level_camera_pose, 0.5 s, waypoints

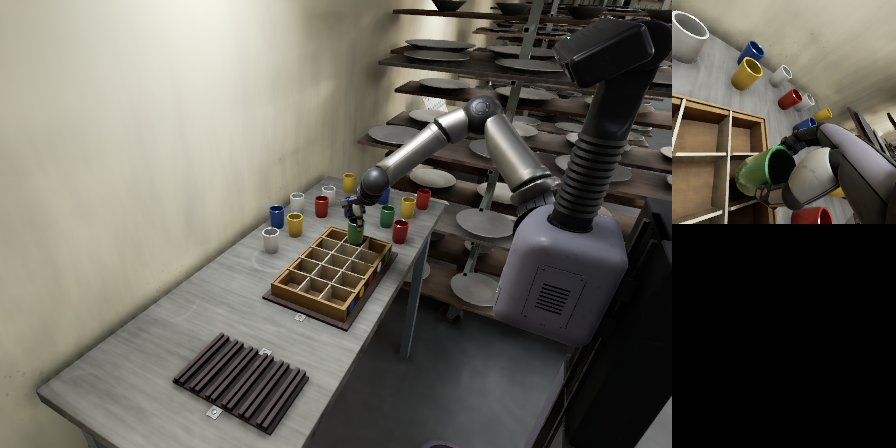R 78 586 1012, 3 100 1, -31 0 95, 42, tips 13 9 105, 20 63 105, 5 64 105, -9 36 47. Base. Camera 696, 2 50 86, 100 -4 0
R520646503503600501469500595042t500500500i500500500m500500500r500500500 B500500500

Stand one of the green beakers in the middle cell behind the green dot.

R519658503502600501469500595027t501512499i499494499m500494499r500500501
